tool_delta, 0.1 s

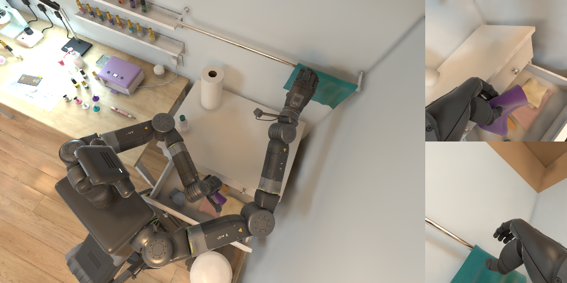R 348 638 542, 40 34 85, 15 -94 31, 48, tips 15 15 124, 21 79 125, 4 78 125, -12 79 121, -28 81 109. L 56 1059 213, -2 99 -14, -68 -12 -72, 7, tips 14 -38 123, 21 -60 125, 4 -60 125, -13 -56 122, -28 -58 109. Base. Camera 1397, 4 91 41, 100 -5 0

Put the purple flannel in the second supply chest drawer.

R500500500500500500501t500500500i500500500m500501500r500500500l500500500 L500505549496501489493t502487496i499508497m500504499r500500499l500500500 B500500500
